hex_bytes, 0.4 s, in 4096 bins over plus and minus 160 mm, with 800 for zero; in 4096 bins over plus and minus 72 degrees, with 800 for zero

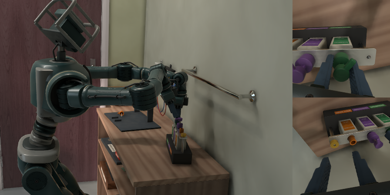R 143 443 1520, 39 90 19, -20 -12 97, 40. L 183 530 1699, 1 100 0, 20 -1 98, 28. Base. Camera 689, 1 24 97, 100 -5 0

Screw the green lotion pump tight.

800800800800800800A337FF7FC7E97F77F9771703800800800
